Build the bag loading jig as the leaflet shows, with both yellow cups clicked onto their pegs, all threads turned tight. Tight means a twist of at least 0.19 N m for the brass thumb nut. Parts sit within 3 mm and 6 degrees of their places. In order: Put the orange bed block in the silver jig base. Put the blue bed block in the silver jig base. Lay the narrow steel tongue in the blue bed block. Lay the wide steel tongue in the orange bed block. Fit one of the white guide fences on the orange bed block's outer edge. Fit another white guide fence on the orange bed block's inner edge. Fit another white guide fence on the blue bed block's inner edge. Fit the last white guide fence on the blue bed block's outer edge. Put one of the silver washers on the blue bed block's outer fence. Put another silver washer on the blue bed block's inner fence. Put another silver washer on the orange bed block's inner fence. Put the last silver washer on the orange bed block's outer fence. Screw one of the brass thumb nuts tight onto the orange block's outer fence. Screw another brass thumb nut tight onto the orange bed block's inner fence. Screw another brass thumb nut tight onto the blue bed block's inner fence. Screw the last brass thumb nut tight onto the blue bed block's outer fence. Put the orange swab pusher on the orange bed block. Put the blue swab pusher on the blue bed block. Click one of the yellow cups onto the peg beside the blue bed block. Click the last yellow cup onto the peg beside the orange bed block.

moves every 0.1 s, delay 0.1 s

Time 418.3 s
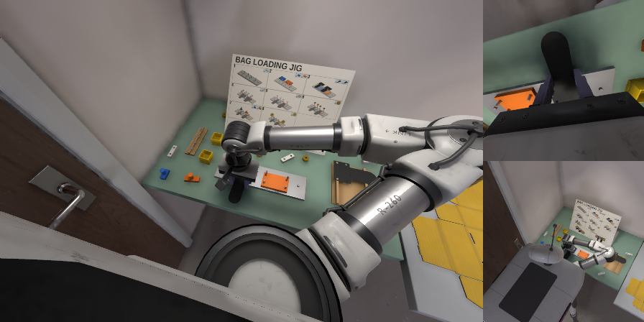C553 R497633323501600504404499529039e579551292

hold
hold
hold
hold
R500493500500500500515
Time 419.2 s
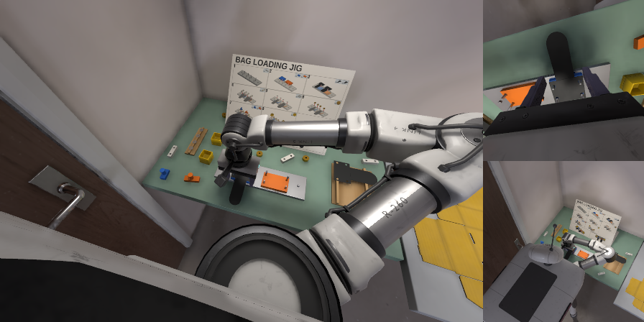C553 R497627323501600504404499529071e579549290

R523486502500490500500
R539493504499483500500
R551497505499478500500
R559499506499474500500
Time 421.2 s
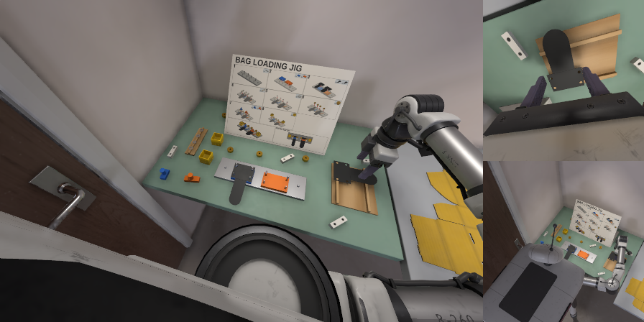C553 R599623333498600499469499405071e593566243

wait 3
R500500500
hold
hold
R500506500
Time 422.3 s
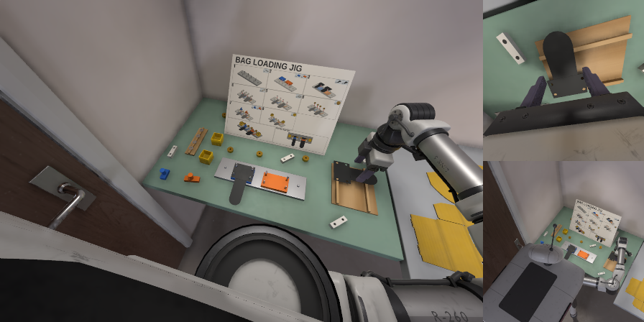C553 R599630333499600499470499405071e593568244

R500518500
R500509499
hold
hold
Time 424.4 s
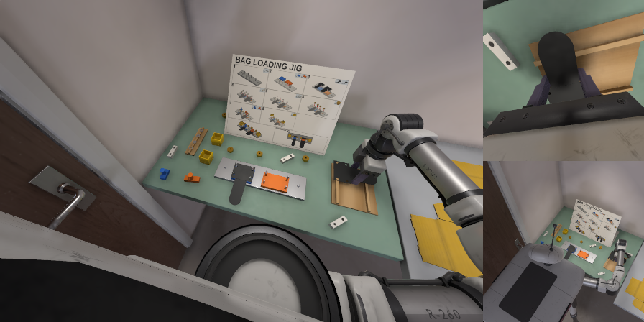C553 R599636333499600499470499405054e594572244

R499469499
R496471498500502500500
R490479497500506500500
R478486495500513500500
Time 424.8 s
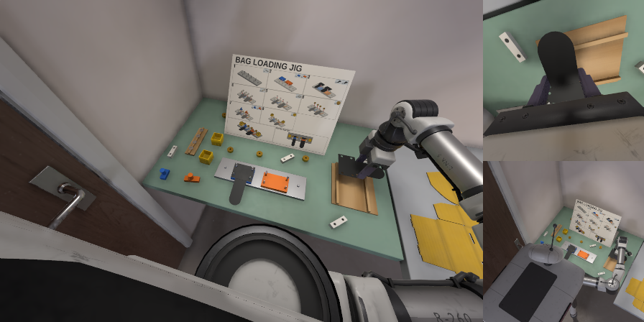C553 R599625333499600499469499405054e593566243

R465491492500521500500e499496492
R454496488500528500500
R447499486500532500500
R443500486500534500500
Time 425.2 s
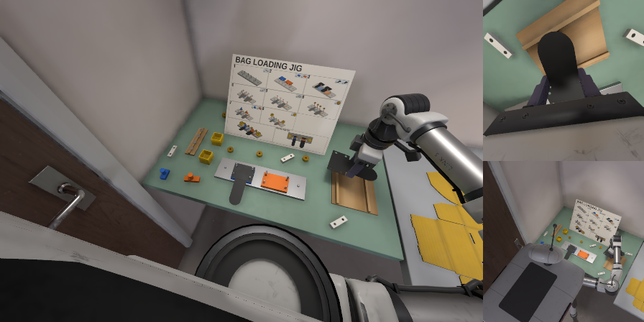C553 R586621330500600500445500417054e593564240

R442500486500535501500
R442500485500535501500
R442500485500535501500
R442500486500535501500
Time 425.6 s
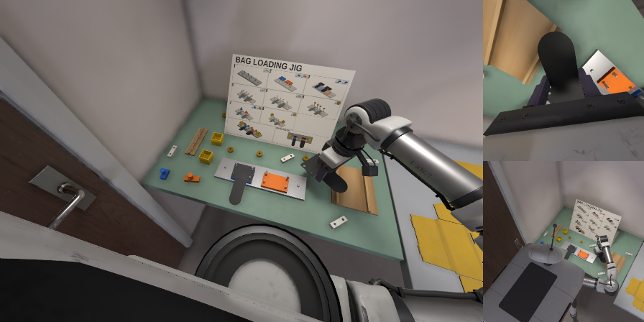C553 R563621324500600500412500452054e592559239

R442500486500535500500
R444500486499534500500
R448501487500532501500
R457503490500527501500
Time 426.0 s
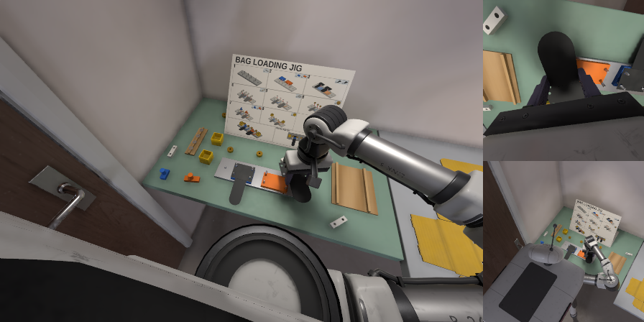C553 R542621318500600500400500493054e591553245

R467504492500521501500
R480505496500512500500
R491505498500506500500
R498504500
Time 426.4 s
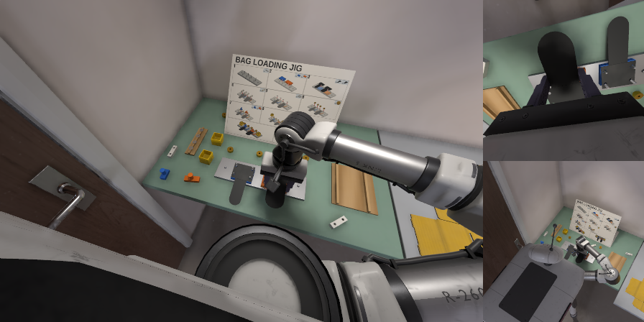C553 R525622314500600499404500528054e590549253

R500502500
hold
R500500500
hold
hold
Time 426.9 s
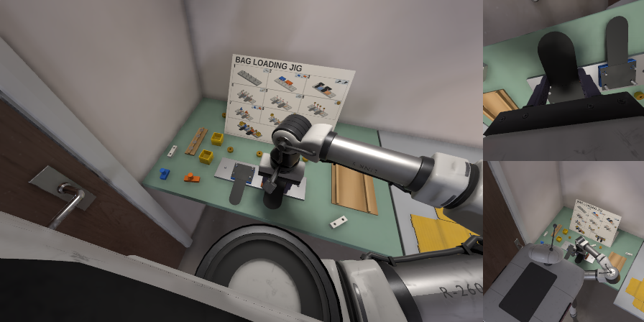C553 R524624314499600499405500530054e590549254

hold
R500503501
R500507501
R500509501
R499507501
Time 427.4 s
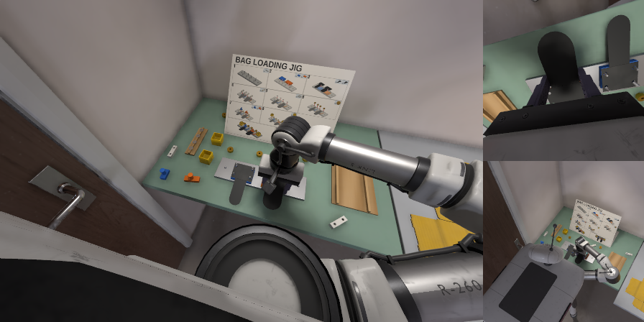C553 R524626314499600499405500530054e590550255

R499505500
R500504500
hold
hold
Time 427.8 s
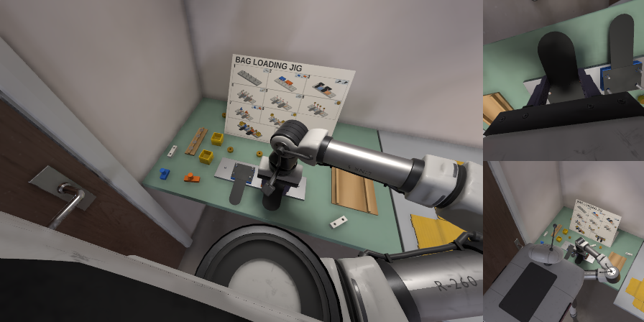C553 R524628314500600499405500530054e590551256

hold
R500503500
R500507500
R500511500
R500513500
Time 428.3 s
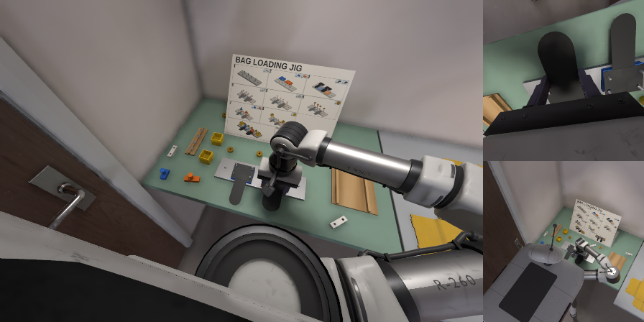C553 R524629314499600499405500530054e590551256

R500511500e503510502
R500507500e502508501
R500503500e501503500
hold
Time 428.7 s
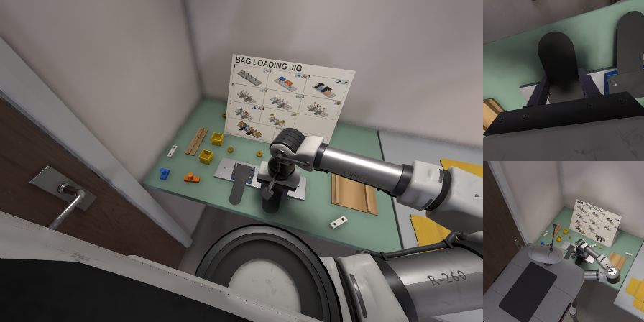C553 R524634314499600499405500530054e591555257

hold
hold
R500500500500500500517
hold
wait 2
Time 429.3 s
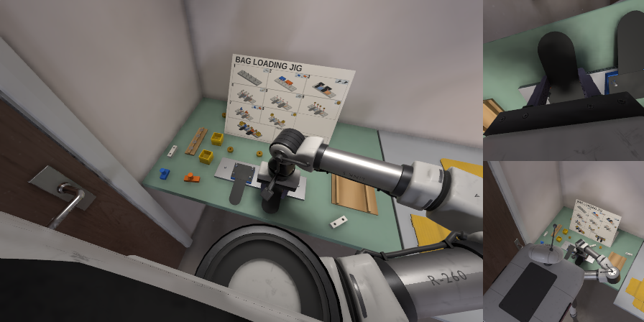C553 R524634315499600499405499530054e591555257

hold
hold
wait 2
R500494500
R500487500
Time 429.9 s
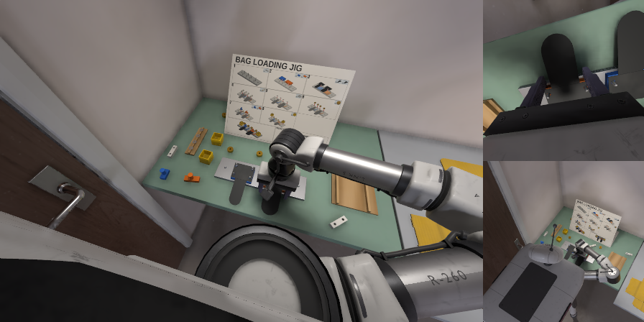C553 R524634314499600499405500530071e591554257

R500479500
R500475500500498500500
R502478504500492500500
R505485509500483500500
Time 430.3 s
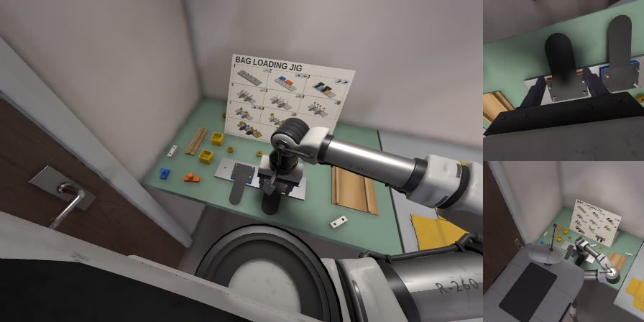C553 R524626315499600500404500529071e590551255

R508491516500472500500
R509495521500464500500
R510498523500461500500
R510500523500460500500
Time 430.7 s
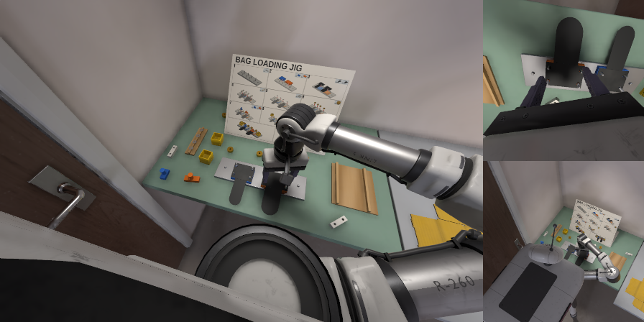C553 R527621322499600500401499487071e590552257

R511500522500459500500
R511500522500459500500
R511500523500459500500
R510500523500459500500
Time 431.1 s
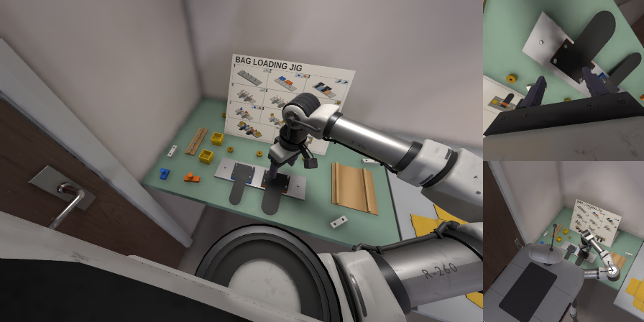C553 R532622331499600499423499436071e591557262

R511500523500459500500
R511499523501460500500
R511500522501460500500
R510500522500459500500
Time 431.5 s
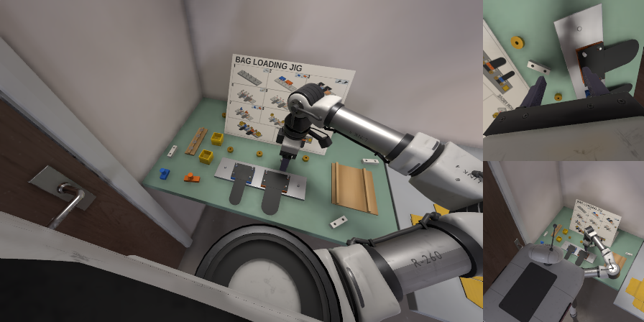C553 R536621340499600499470499404071e590560267

R510500523500459500500
R510500523500460500500
R510501520501464500500
R509502517501469500500
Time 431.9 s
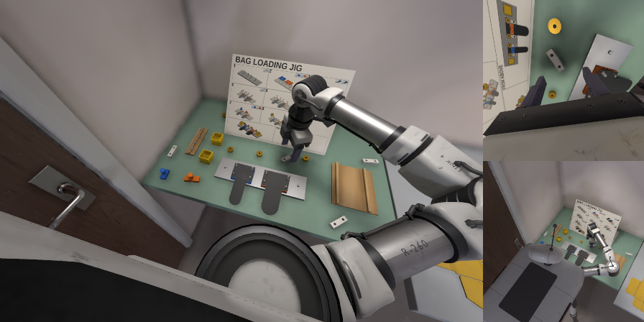C553 R541622349499600499527499404071e589563273

R506504511500479500500
R503504506500489500500
R500504502
hold
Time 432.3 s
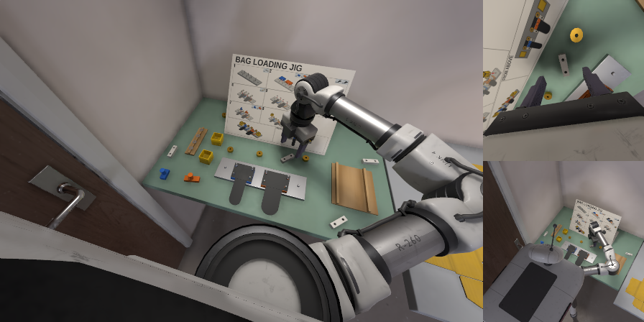C553 R543623353499600499550500414071e589565276

hold
R500500500
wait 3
R500507499500501500460e501506499
R500514499500501500460e501511500
R501524498500502500460
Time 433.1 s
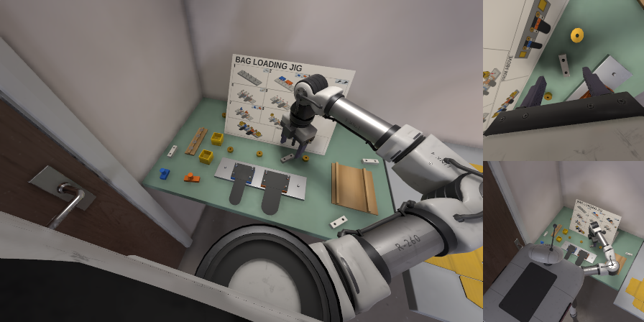C553 R543624353499600499550500413071e589566276

R501530499
R500528498
R500519500500500500468
R500509500
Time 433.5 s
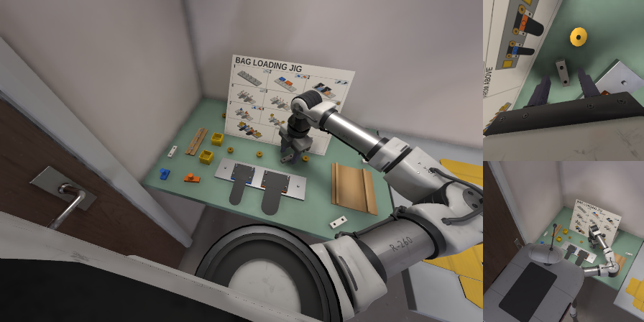C553 R543634353499600499548500412053e589573276

hold
hold
R500500500
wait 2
R500500500500500500472
hold
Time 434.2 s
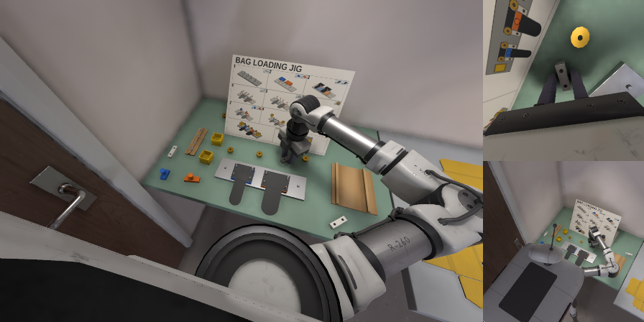C553 R543638353499600499548500412028e589574276

hold
hold
hold
hold
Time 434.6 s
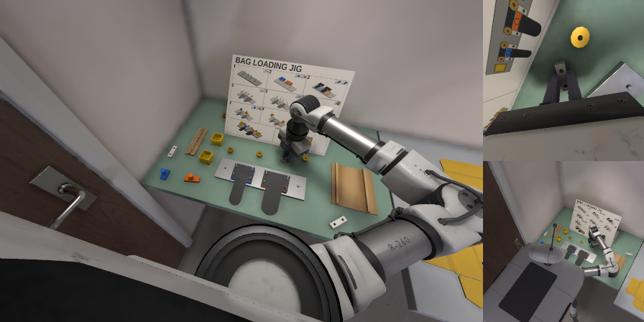C553 R543638353499600499548500412015e589574276

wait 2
R500493500
R500484500
R500472500
R500466499
R499468496500498500500
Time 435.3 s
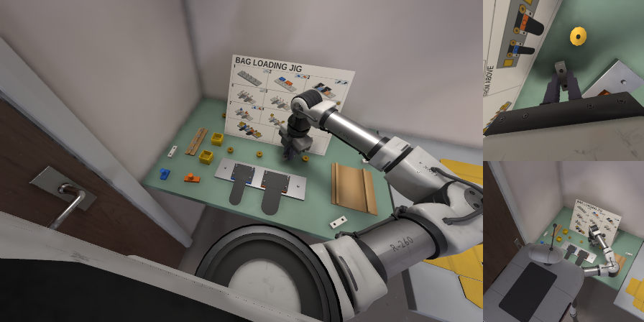C553 R543632353499600499548500412015e589571275

R498476490500493500500
R495485477500484500500
R493491464499474500500
R490496453499466500500
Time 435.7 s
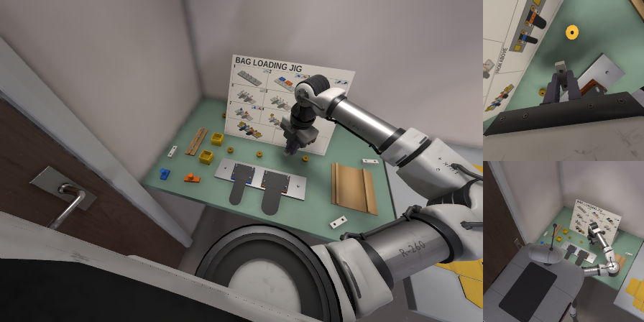C553 R542621348499600500557500418015e590566272

R489500448499462500500
R490503452500465500500
R492504461500472500500
R495505476499483500500
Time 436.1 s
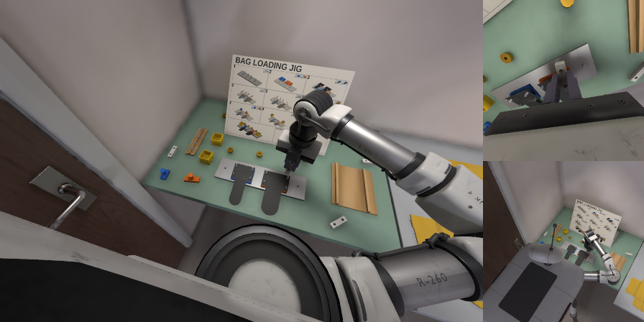C553 R538621329500600500589500455015e593567258

R497506488499491500500e501508493
R499506496
hold
R500501500
